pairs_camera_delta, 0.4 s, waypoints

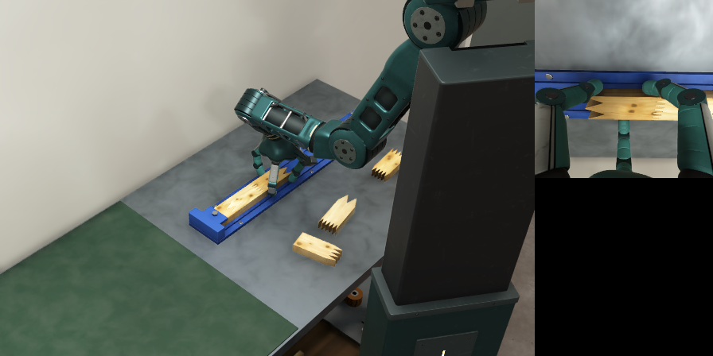R 20 6 1806, -7 73 68, -94 17 -28, 65, tips 0 -41 152, 32 18 151, -38 22 152. Base. Camera 1193, 3 -76 -64

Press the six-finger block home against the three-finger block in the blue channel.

position x=+2 y=-6 z=-8 rotation rx=-0.1 ry=+0.1 rz=+0.0 grip=+24 thumb thumb_x=+0 thumb_y=-10 thumb_z=+1 index index_x=+15 index_y=+9 index_z=+2 middle middle_x=-5 middle_y=+3 middle_z=+0 | base forward=+0 left=+0 turn_left=+0.0
